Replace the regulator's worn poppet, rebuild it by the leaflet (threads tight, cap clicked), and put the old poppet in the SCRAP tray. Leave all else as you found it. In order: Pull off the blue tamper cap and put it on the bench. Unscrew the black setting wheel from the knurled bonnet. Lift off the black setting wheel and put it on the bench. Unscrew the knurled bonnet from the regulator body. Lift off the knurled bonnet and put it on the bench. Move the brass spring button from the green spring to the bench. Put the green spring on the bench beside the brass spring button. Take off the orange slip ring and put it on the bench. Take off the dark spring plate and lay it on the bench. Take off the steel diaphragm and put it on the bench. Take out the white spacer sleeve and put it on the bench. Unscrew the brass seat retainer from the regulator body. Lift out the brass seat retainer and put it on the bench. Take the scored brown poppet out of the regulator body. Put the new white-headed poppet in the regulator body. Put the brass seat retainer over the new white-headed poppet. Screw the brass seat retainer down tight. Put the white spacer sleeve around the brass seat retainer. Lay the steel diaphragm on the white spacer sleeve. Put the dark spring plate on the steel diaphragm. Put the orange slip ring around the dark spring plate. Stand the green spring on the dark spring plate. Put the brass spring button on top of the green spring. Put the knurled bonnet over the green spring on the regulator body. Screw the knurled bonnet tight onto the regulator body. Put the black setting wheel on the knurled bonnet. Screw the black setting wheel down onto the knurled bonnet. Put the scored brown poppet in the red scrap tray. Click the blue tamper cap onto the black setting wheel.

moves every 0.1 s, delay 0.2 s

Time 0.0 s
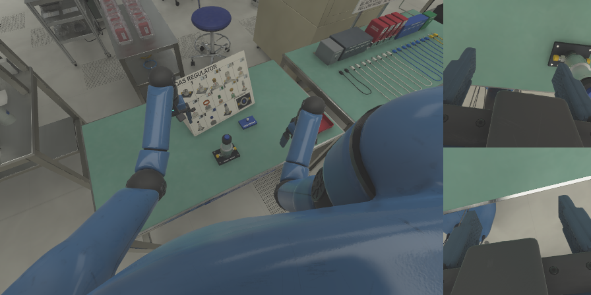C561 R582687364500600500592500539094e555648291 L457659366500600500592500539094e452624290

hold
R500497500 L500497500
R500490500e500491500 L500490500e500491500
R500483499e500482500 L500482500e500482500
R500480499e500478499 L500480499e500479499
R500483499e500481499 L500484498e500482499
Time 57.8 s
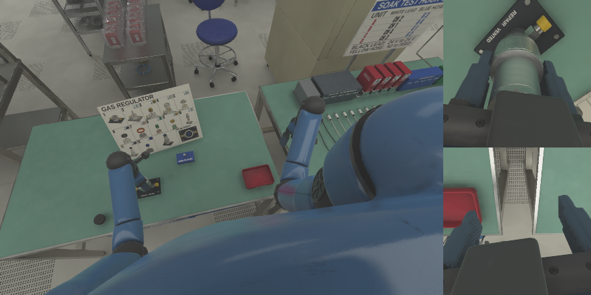C561 R582687364500600500592500539094e555648291 L412711321500600500409500542057e439649246

L500499498500451501500
L500499498500470501500
L500499498500490501500
hold
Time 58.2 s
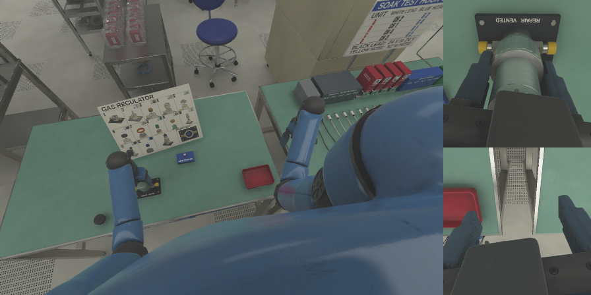C561 R582687364500600500592500539094e556648291 L412711321500600500401500488057e440649246

hold
L500499499500500500500
hold
hold
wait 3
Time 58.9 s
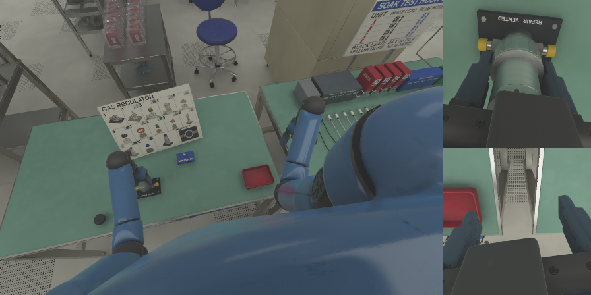C561 R582687364500600500592500539094e556648291 L412711321500600500401500486057e439649246

hold
hold
L500500500500500500510
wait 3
L500499500500506500500
L500499499500526501500
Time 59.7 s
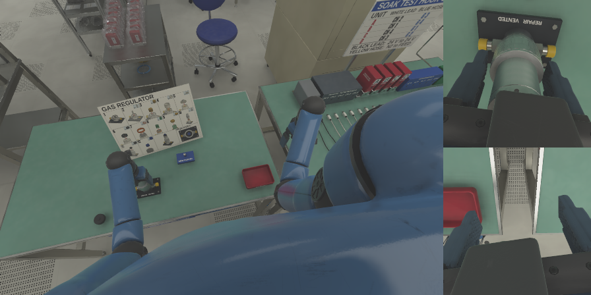C561 R582687364500600500592500539094e555648291 L412711322500600500401500486067e439649247

L500500498500545501500
L500500499500553500500
L500499500500554500500
L500499500500554500500
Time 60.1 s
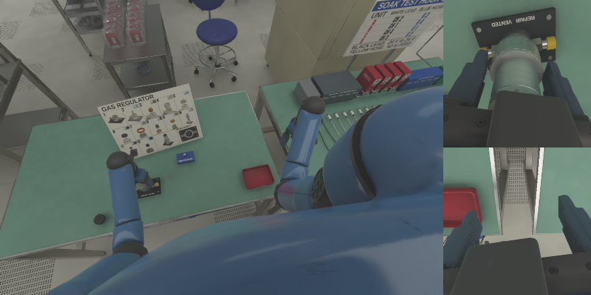C561 R582687364500600500592500539094e555648291 L412711321500600500406500533067e440649246

L500500500500555500500
L500500500500555500500
L500500500500554500500
L500500500499554500500
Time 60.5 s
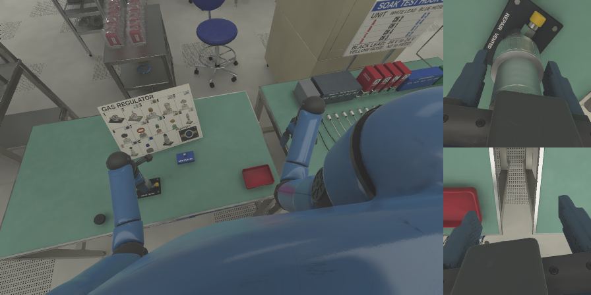C561 R582687364500600500592500539094e556648291 L412710321500600500471500596067e440649246

L500500499499554500500
L500500500500555500500
L500500500500555500500
L500500500500554500500
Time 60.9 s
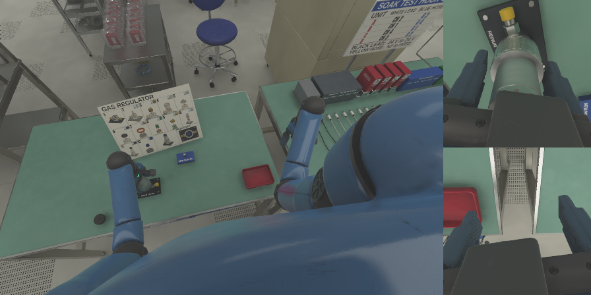C561 R582687364500600500592500539094e555648291 L412711321500600500542500591067e440649246

L500500500500554500500
L500499499500554500500
L500499499500554500500
L500500500500555500500
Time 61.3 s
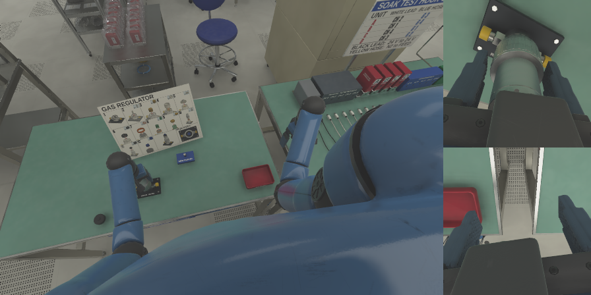C561 R582687364500600500592500539094e555648291 L412711321500600500596500530067e440649246

L500500500500555500500
L500500500500554500500
L500500500500554500500
L500500500500554500500
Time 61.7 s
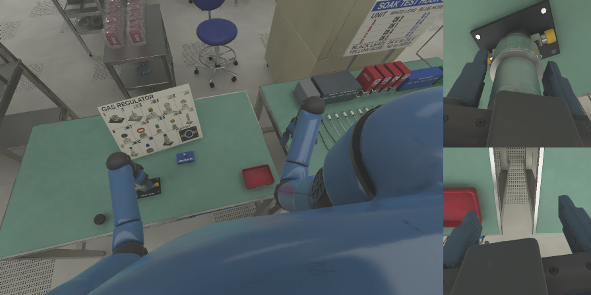C561 R582687364500600500592500539094e555648291 L412711321500600500586500449067e440649246

L500500500500555501500
L500499500500555501500
L500499500500554500500
L500500500500554500500
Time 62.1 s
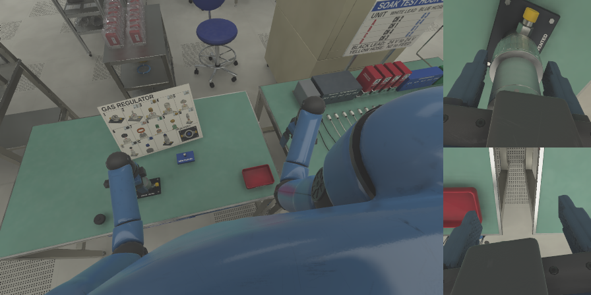C561 R582687364500600500592500539094e556648291 L412711321500600500520500402067e440649246

L500500499500554500500
L500500499500554500500
L500500500500549500500
L500500500500529500500
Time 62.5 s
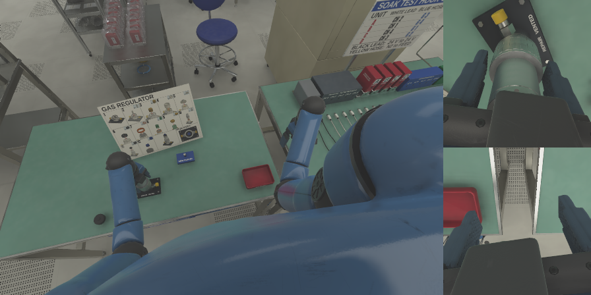C561 R582687364500600500592500539094e555648291 L412711321500600500441500419067e440649246

L500499500500509500500
L500500500500501500500
L500500500500500500460
L500500500500500500460
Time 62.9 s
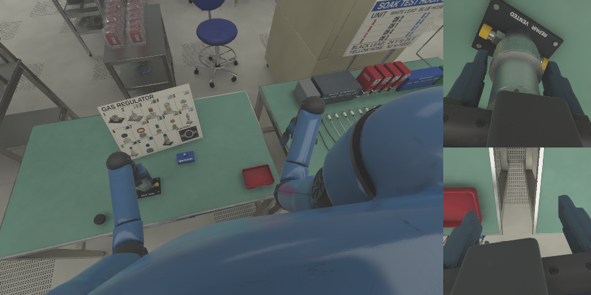C561 R582687364500600500592500539094e555648291 L412711321500600500416500446067e440649246

L500499500500500500460
hold
L500499500500500500460
L500499500500500500490
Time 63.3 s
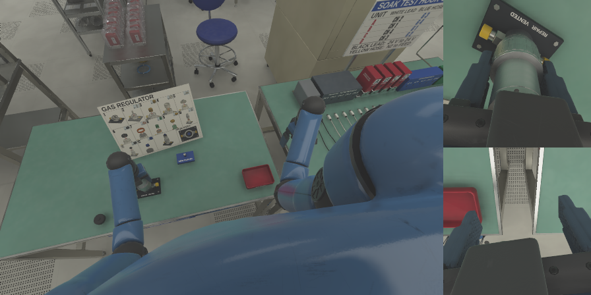C561 R582687364500600500592500539094e555648291 L412711321500600500416500446057e440649246

L500499500500494500490
L500499500500474500490
L500499500500455500500
L500499499500447500500
L499499499500446500500
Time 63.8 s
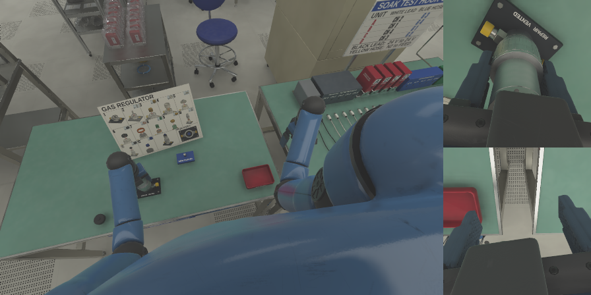C561 R582687364500600500592500539094e556648291 L412711321500600500433500425057e440649246

L499499499500446500500
L500499499500445500500
L500499499500445500500
L500499499500446500500
